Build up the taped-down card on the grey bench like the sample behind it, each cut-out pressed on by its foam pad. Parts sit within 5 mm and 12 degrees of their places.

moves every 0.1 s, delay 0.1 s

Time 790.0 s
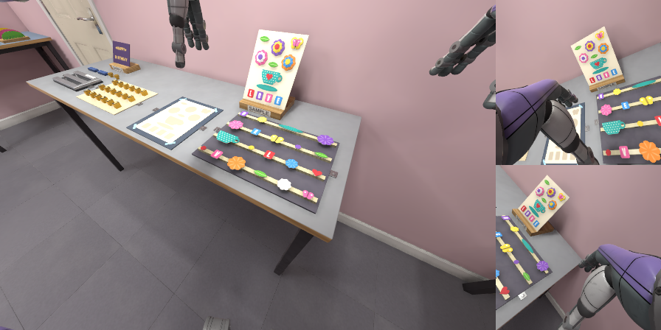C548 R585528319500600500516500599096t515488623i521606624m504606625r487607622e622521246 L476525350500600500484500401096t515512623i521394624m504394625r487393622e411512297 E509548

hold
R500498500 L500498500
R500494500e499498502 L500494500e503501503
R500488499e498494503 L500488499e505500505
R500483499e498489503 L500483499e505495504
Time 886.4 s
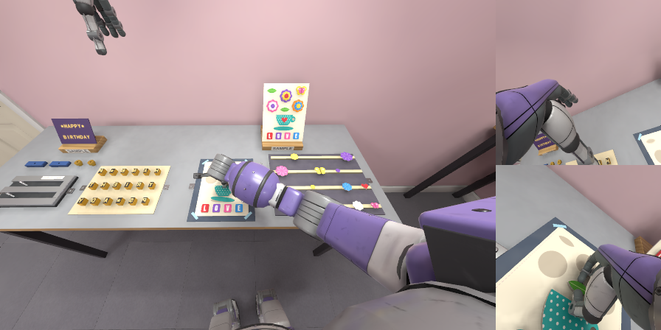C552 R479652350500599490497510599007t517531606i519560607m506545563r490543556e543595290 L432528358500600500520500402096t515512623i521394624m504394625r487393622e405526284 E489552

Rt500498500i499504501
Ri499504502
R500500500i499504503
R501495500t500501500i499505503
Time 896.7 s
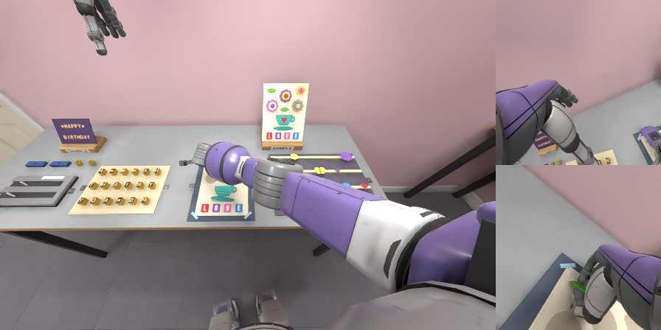C552 R462652370500600500493500600005t517532607i518560608m507544567r490541559e518575300 L432528358500600500520500402096t515512623i521394624m504394625r487393622e404526284 E489552

Rt500502499i500497499
Rt500501500i500499500
Rt500499500i500501500
Rt500498500
Rt501497500i500502500
Rt501496501i500503500
Rt500495501i499505500
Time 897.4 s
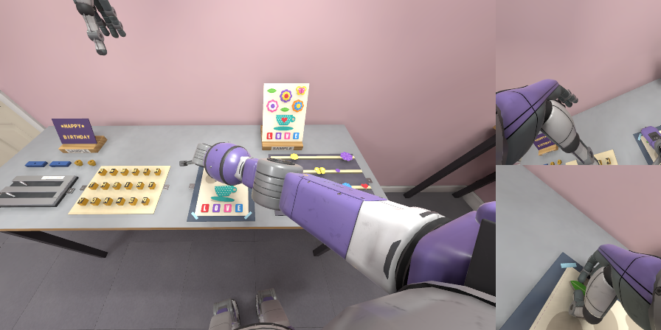C552 R462652369500600500493500600007t517530606i518561608m507544567r490541559e518575300 L432528358500600500520500402096t515512623i521394624m504394625r487393622e405526284 E489552

R501501500i499506501
Ri499505501
hold
Ri500503501
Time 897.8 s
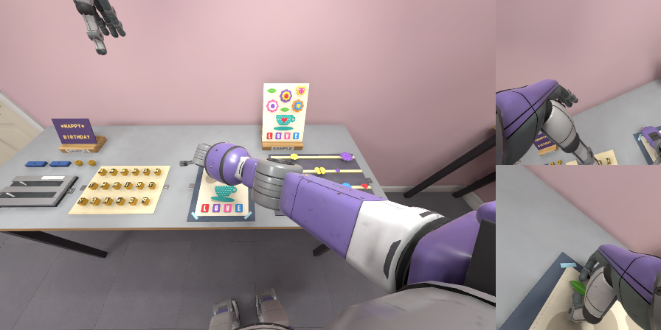C552 R462653369500600500493500600014t517526606i517566607m507544567r490541559e518575300 L432528358500600500520500402096t515512623i521394624m504394625r487393622e405526284 E489552

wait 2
R500497500t499492500i499510501m500499503r500499503
R501492500t497487501i498516500m500499505r500499505
R505484500t499491500i498513500m500500506r500499506e522500511
R511479500t500497499i499503499m500500504e531501513
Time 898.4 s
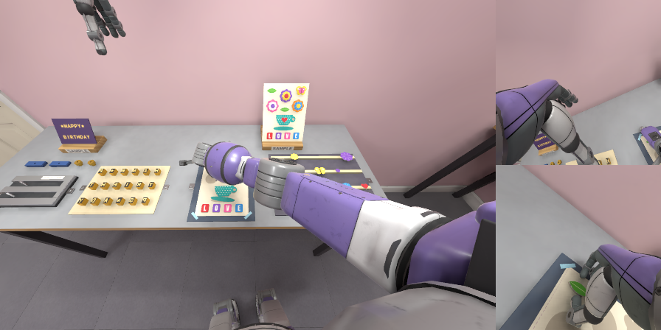C552 R462651369500600500493500600025t516519607i517575608m507543569r490540561e519576300 L432528358500600500520500402096t515512623i521394624m504394625r487393622e405526284 E489552

R522477499i500497500m500500503
R531479497500501500500t500501500r500500501
R542482497r500500501
R549485497
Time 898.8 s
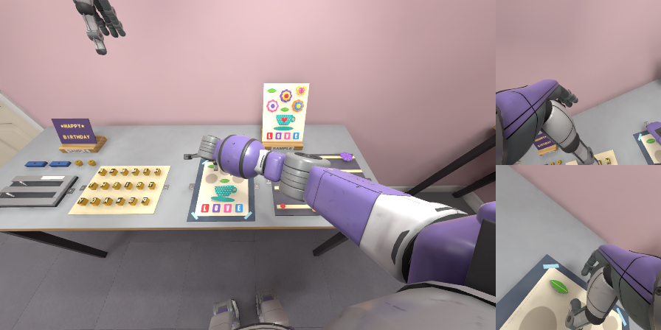C552 R468643369500600500493500600029t516517607i516578608m507543574r490540565e536577305 L432528358500600500520500402096t515512623i521394624m504394625r487393622e405526284 E489552

R554490497499501500500
R554494496e554498498
R553498496
R553499497
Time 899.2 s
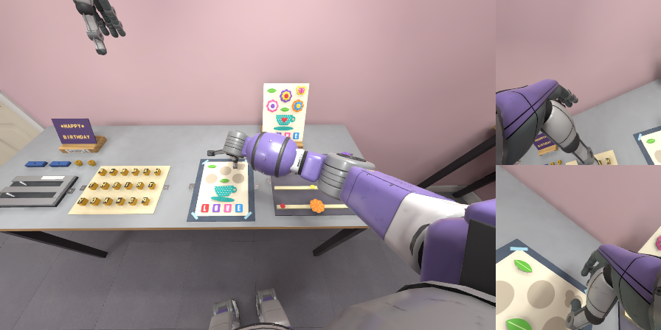C552 R492637367500600501495499600029t515517607i516577608m507543574r490540566e559578306 L432528358500600500520500402096t515512623i521394624m504394625r487393622e404526284 E489552

R553500497499501500500
R554501496
R554501496e544489486
R554500496500501500500e541486485
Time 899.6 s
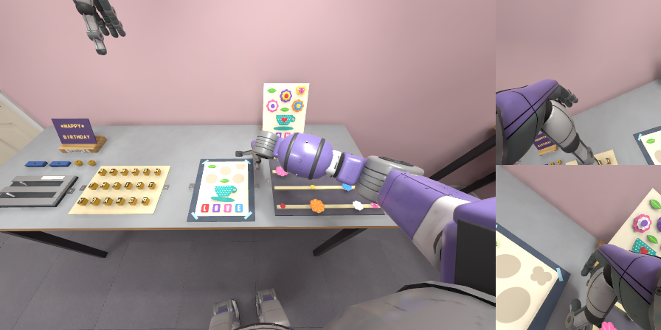C552 R514637366500600500496500600029t515517607i516577608m507543574r490540566e579577301 L432528358500600500520500402096t515512623i521394624m504394625r487393622e405526284 E489552

R552500496e538486484
R554500497e536485482
R553501496e534484482
R552499497500501500500e530482482
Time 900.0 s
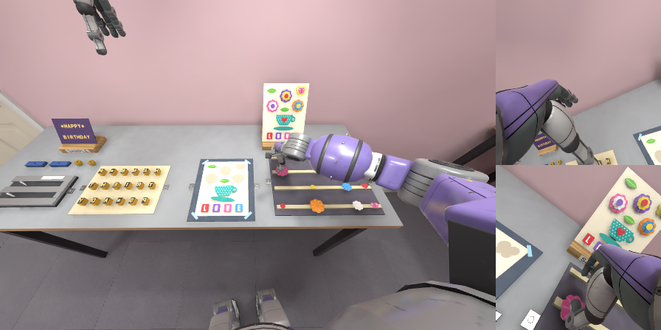C552 R537637364500600500497500600029t515517607i516577608m507543574r490540566e596570294 L432529358500600500520500402096t515512623i521394624m504394625r487393622e405526284 E489552

R553502496e528482482
R554502497e526481482
R554506496500501499500
R552506497
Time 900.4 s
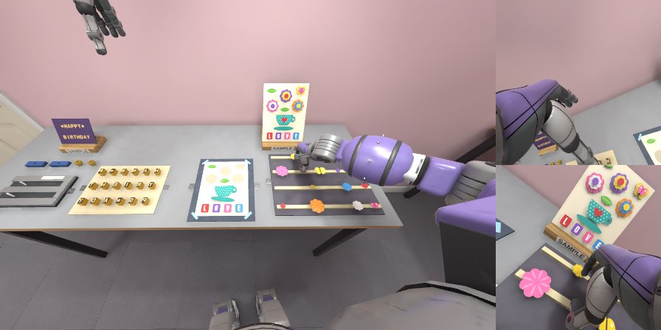C552 R559637363500600500498500600029t515517607i516577608m507543574r490540566e608563286 L432529358500600500520500402096t515512623i521394624m504394625r487393622e405526284 E489552

R544509497
R537511497
R526513498
R516512499500501500500
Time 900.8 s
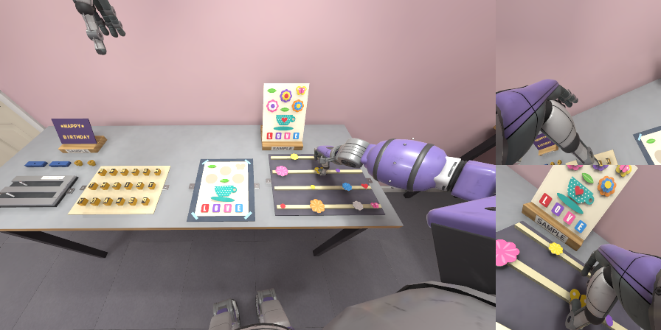C552 R578641361500600500498500600029t515517607i516577608m507543574r490540566e614558280 L432528358500600500520500402096t515512623i521394624m504394625r487393622e404526284 E489552

R507508499
R502503500
hold
hold
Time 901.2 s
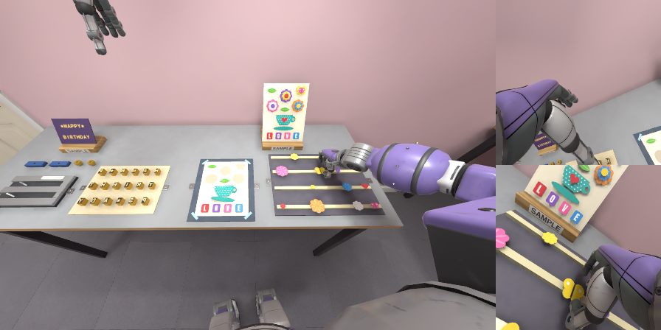C552 R583644361500600500499500600029t515517607i516577608m507543574r490540566e614558279 L432528358500600500520500402096t515512623i521394624m504394625r487393622e405526284 E489552

R499507500
R499513500
R500513499
R501508500
